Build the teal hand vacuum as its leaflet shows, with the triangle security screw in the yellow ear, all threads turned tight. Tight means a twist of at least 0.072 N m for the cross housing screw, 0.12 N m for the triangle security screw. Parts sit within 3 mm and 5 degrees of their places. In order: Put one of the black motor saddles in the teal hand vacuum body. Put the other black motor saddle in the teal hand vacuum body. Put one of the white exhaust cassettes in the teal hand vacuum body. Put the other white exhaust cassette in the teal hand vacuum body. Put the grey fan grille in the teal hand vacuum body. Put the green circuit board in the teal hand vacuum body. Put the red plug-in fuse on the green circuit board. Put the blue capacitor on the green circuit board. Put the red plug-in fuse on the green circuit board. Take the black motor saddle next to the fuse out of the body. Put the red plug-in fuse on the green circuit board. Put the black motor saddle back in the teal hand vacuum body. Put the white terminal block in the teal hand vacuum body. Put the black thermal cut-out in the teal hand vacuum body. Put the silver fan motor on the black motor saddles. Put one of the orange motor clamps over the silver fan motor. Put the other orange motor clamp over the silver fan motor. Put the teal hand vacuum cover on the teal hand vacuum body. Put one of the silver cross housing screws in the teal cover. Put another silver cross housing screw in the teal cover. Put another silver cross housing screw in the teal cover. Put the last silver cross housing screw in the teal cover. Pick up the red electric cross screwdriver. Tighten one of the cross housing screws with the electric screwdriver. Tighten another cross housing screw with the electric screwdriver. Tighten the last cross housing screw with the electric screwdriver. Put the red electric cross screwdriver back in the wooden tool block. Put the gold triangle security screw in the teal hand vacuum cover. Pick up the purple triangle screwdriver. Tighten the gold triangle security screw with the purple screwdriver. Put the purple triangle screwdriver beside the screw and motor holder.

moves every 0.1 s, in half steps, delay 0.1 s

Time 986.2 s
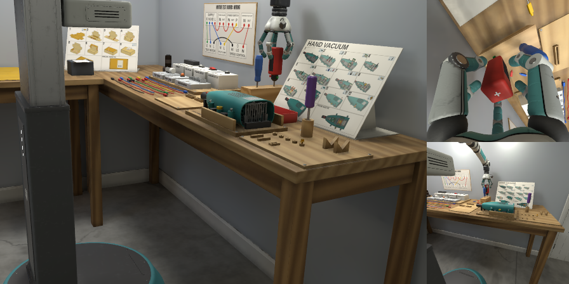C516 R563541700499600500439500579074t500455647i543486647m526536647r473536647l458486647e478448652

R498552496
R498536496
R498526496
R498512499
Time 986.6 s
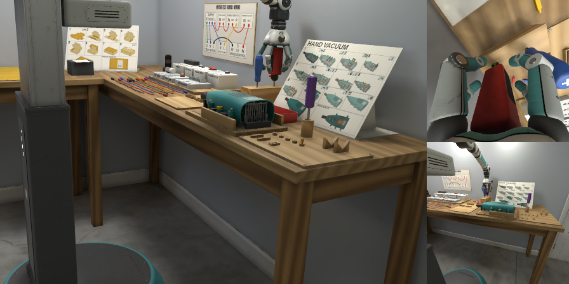C516 R563550700499600500439500579074t500455647i543486647m526536647r473536647l458486647e479453653

hold
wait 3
Rt500502500i498501500m499498500r501499500l502501500
Rt500505500i495502500m497496500r503496500l505502500
R498498496t500505500
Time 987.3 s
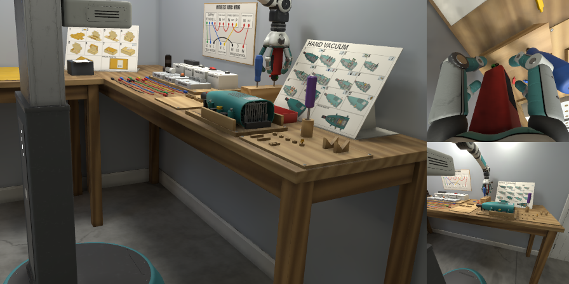C516 R563551700500600500439500579073t500456647i542487647m526536647r474536647l458487647e479454653

Rt500505500i494501500m497496500r503496500l505501500
Rt500505500i494501500m497496500r503496500l505501500
Rt500505500i494501500m497496500r503496500l505501500
Rt500505500i495502500m497496500r503496500l505502500
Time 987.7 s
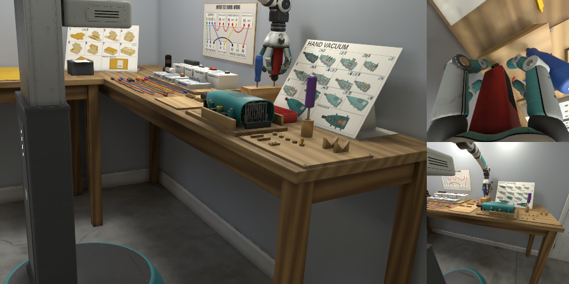C516 R563551700500600500439500579061t500463647i536488647m523531647r477531647l464488647e479454653

Rt500505500i495502500m497496500r503496500l505502500
Rt500505500i495502500m497496500r503496500l505502500
Rt500505500i494502500m497496500r503496500l505502500
Rt500505500i494502500m497496500r503496500l505502500
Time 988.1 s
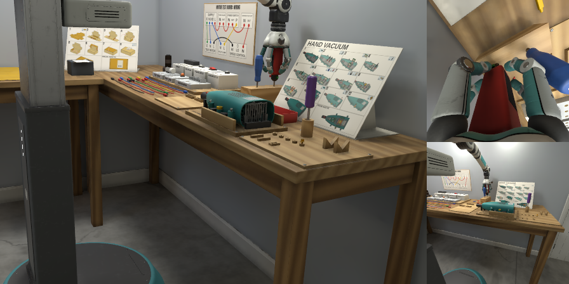C516 R563551700500600500439500579049t500469647i530490647m519527647r480527647l470490647e479454653

Rt500505500i494502500m497496500r503496500l506502500
Rt500501500i499500500m500500499r503496500l501500500
Rt500509496i487504494m492488494r508490495l514504494
Rt500526485i464511476m478469477r521471478l536511476
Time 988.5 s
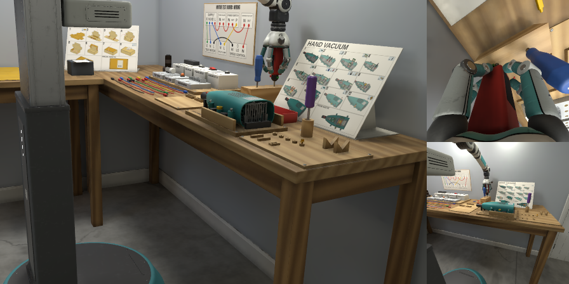C516 R563551700500600500439500579044t500471647i527491647m519525647r483524647l472491648e479454653

Rt500540470i451516452m469458455r529459455l550516453
Rt500542466i449516446m468456449r530458449l552516446
Ri451515448r529458451
Ri451514449m469457451l552515447
Rt500540468i451514450r528458452
Ri451513450
hold
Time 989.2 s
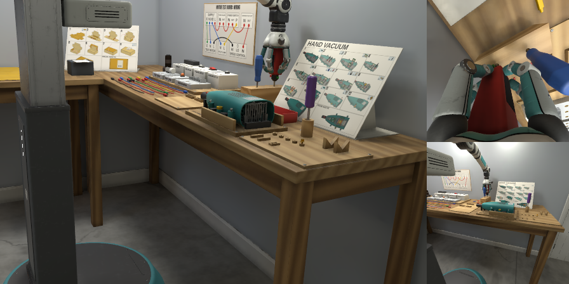C516 R563551700499600500439500579039t500473645i524494645m517524645r485522645l473492646e479454653

hold
R499492497
hold
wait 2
R499476497
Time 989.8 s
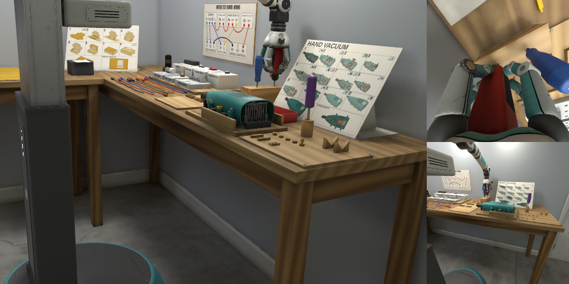C516 R563551700499600500439500579039t500473645i524494645m517524645r485522645l473492646e479454653

R499454497
R499434497
R497424493
R495418478
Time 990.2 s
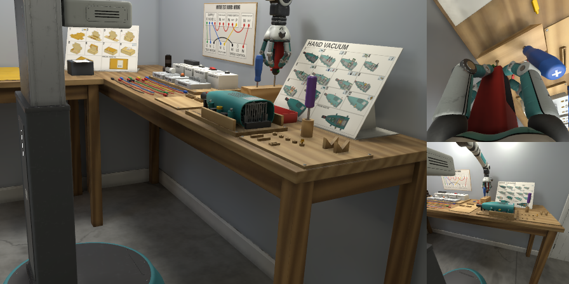C516 R563541700500600500439500579039t500473645i524494645m517524645r485522645l473492646e477446652

R492424455
R489446427
R486468409
R485480399
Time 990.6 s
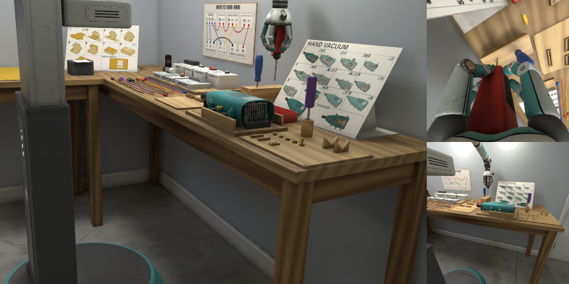C516 R561528689500600500439500579039t500473645i524494645m516524645r485522645l473492646e474429645

R485484399500500500500i451512450m470457452r527457452l552515446
R485488399
R485488399
R485490399
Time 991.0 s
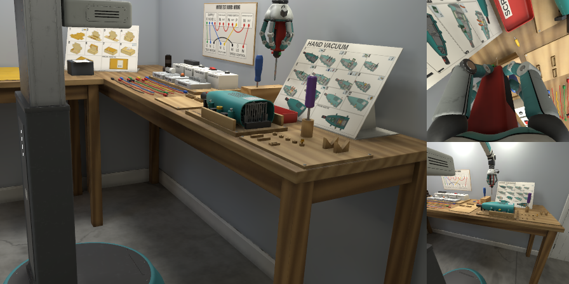C516 R559525667500600500439500579039t500473646i523494645m516524645r485522645l473492646e471417634

R485492399
R483494398498500499500
R485494399
R485496399
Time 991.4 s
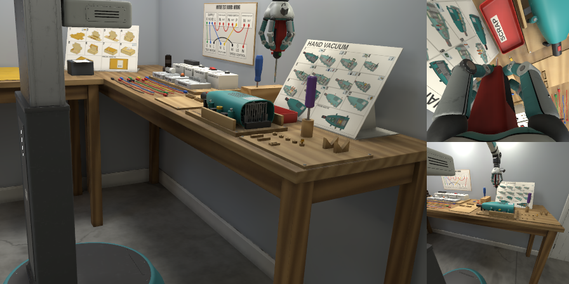C516 R555525645500600500439500579039t500473646i523494645m516524645r485522645l473492646e468410624

R485498399
R485500399
R484500401
R485502402t500541467i451511450m470457453l552516445
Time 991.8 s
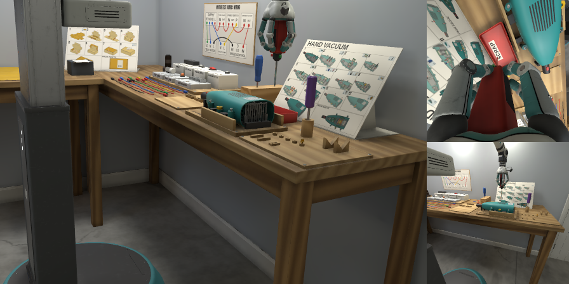C516 R552525623500600500439500579039t500473646i523494645m516524645r485522645l473492646e466406614

R484504403
R486506412
R486508423
R488510436
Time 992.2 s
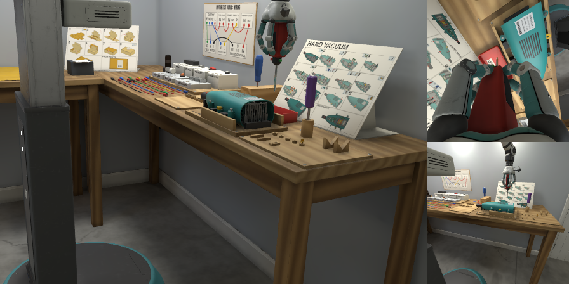C516 R550527603500600500439500579039t500473646i523493645m517523645r485522645l473492646e466405606

R490512447
R493514463
R495514478i451511451m471457454r526457453l552516444
R496508491
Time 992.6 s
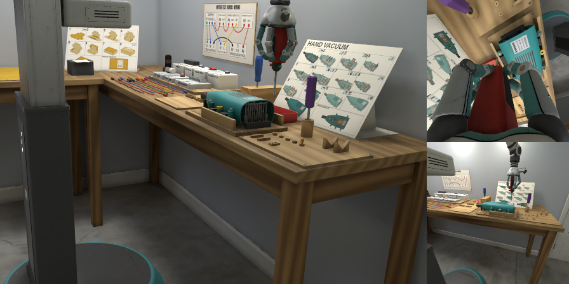C516 R548531593500600500439500579039t500473646i523493645m517523645r485522645l473492646e467407602

hold
hold
hold
R497494501501500498500
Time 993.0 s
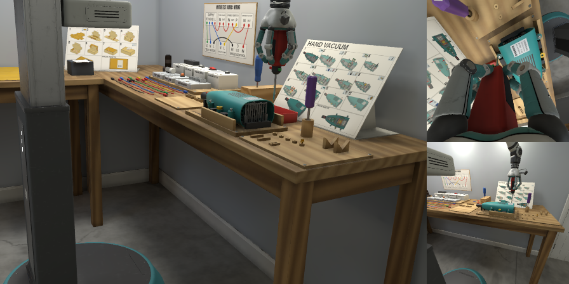C516 R548532592500600500439500579039t500473646i523493645m517523645r485522645l473492646e467407602

R497496501
R488500504
R480504509498500499500m471458455
R484504507
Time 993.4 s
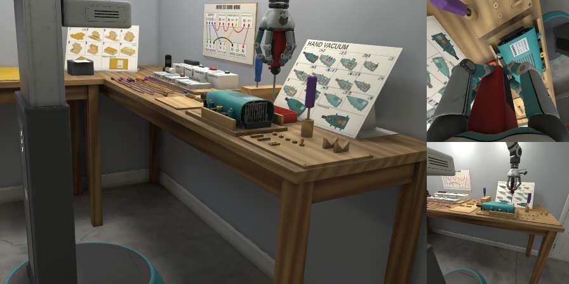C516 R546532593501600500439501579039t500473646i523493645m517523645r485522645l473492646e466406602

R493504503
hold
hold
hold
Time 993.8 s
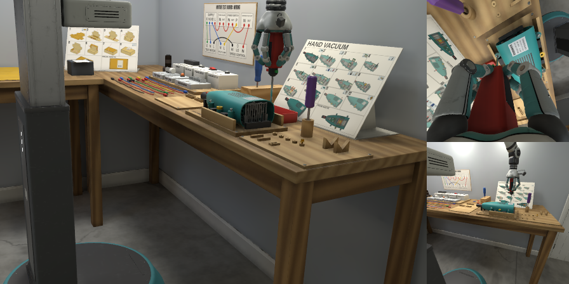C516 R546533593501600500439501579039t500473646i523493645m517523645r485522645l473492646e466406603

hold
Rm471458456l553516443
hold
R496498502
hold
R497498501
hold
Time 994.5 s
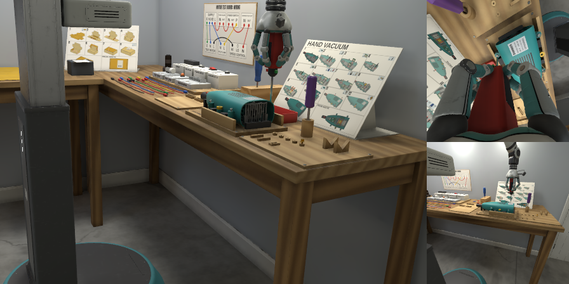C516 R546534593501600500439501579039t500473646i523493645m517523645r485522645l473492646e466406603

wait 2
R498502499
R497508498i451510452m471458457r525457454l553516442
R497510498
R498508499
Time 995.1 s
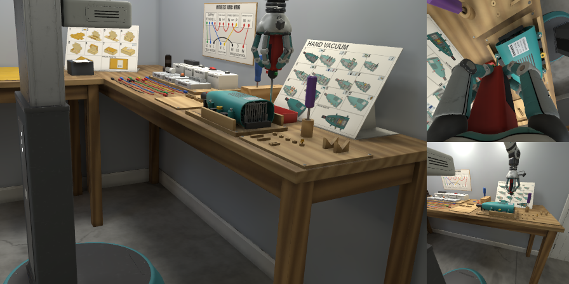C516 R546536593501600500439501579039t500473646i523493645m517523645r485522645l473492646e467407603

R498510499l553516443
hold
hold
hold
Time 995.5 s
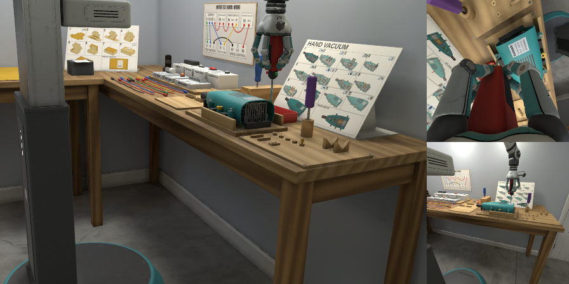C516 R546536593501600500439501579039t500473645i523493645m517523645r485522645l473492646e467408602

hold
hold
hold
hold
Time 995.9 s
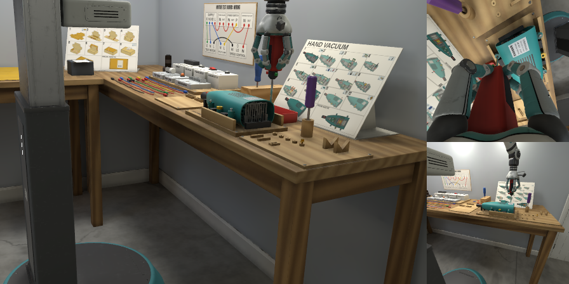C516 R546536593501600500439501579039t500473645i523493645m517523645r485522645l473492646e468408602

Rm471459458
hold
hold
hold
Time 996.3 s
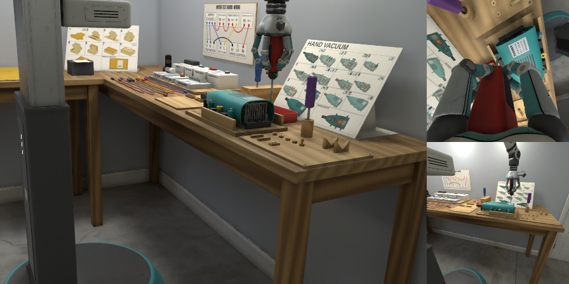C516 R546536593501600500439501579039t500473645i523493645m517523645r485522645l473492646e468408602

hold
hold
hold
hold
